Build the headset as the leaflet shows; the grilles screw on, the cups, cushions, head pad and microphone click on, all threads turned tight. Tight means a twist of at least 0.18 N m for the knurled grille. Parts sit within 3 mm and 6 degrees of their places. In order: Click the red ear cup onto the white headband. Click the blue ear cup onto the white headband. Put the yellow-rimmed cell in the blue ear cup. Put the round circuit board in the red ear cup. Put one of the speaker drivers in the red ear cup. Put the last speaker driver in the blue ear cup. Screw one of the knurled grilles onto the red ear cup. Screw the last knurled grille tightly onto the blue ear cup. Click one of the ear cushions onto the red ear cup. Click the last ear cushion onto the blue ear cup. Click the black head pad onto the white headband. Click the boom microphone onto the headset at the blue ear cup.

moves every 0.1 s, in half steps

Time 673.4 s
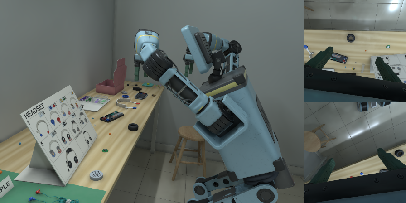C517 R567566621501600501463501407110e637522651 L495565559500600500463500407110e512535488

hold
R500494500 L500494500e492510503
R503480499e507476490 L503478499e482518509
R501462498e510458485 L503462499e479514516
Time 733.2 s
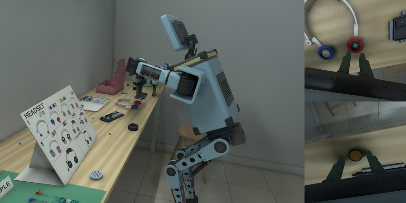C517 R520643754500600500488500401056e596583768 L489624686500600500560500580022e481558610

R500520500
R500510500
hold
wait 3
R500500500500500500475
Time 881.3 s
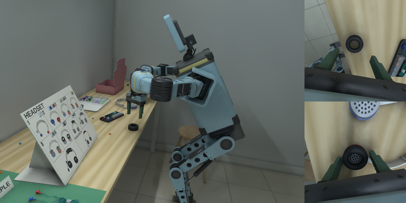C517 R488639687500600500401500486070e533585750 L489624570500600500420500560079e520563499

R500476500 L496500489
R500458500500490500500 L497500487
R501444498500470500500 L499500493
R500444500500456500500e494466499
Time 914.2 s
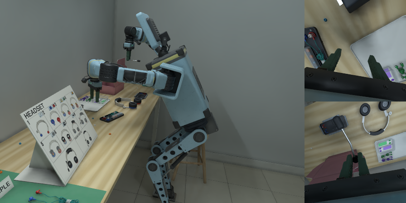C517 R462567714500600501473501404015e510532770 L419623623500600500438500579070e452561553

R504556406497508501500
R502564411498508499500e444512463
R501574418498508499500e441522462
R502580425497508501500
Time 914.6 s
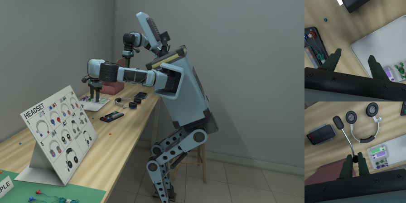C517 R462581694500600501467501405015e498534761 L419623623500600500438500579070e452561553

R503586430499508502500
R504586433500508500500
R502588434498508499500
R501588436498508499500
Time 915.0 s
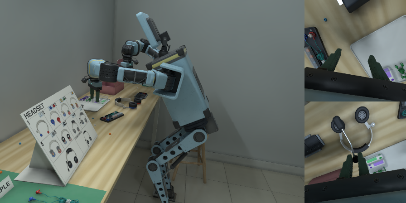C517 R463600679500600500462500408015e487539752 L419623623500600500438500579070e452561553

R503588436500508500500e454526444
R503586436499510502500e457528438
R502584438499510502500e461532440
R502576443498508499500
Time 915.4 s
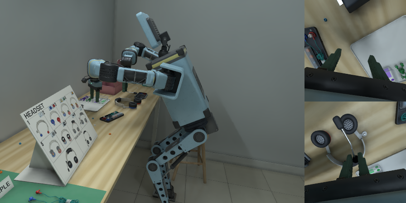C517 R463619665500600501455500411015e477546739 L419623623500600500438500579070e452561553

R501562453500508500500
R503544468499506502500
R501522485499504502500
hold
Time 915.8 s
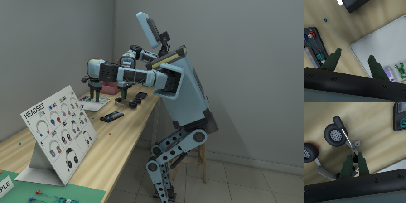C517 R463629658499600500451500413015e473551731 L419623623500600500438500579070e452561553

hold
hold
hold
R508514488500498500500
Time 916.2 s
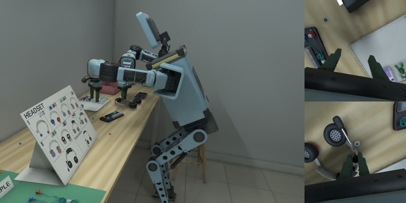C517 R463629658499600500451500413015e473551731 L419623623500600500438500579070e452561553

R516528477
R519534476501498498500
R513534482
R507528490498498499500
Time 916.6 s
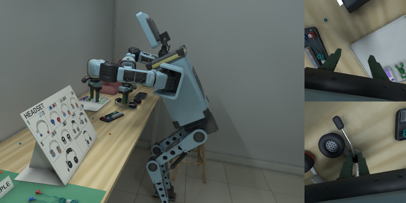C517 R467636653500600501452501412015e471555726 L419623623500600500438500579070e452561553

R504524496
R501520498
R500518500
R500516500e498504495
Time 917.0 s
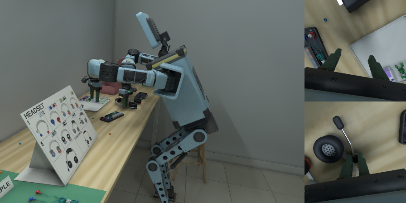C517 R467640653500600500453500412015e470558725 L419623623500600500438500579070e452561553

R500516500e499502497
R500522500
R500530500
R500532500
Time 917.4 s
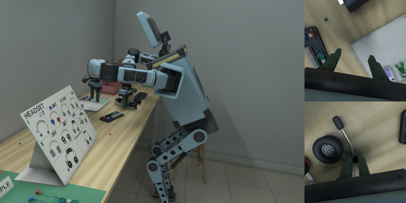C517 R467641653499600500453500412015e470558725 L419623623500600500438500579070e452561553

hold
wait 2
R500516500
R500506500
R500498500
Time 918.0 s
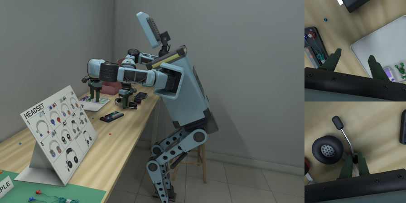C517 R467641653500600500453500412015e470558725 L419623623500600500438500579070e452561553

R500492500
hold
R500494500
hold
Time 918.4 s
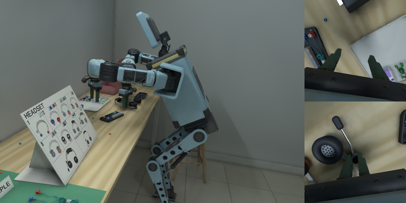C517 R467640653500600499453499412015e470558725 L419623623500600500438500579070e452561553

hold
hold
R500504500
R500508500
hold
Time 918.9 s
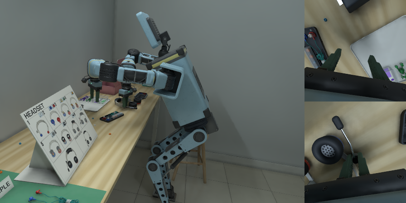C517 R467641653500600500453500412015e470559725 L419623623500600500438500579070e452561553

R502502501
hold
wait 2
R500500500500500500510
hold
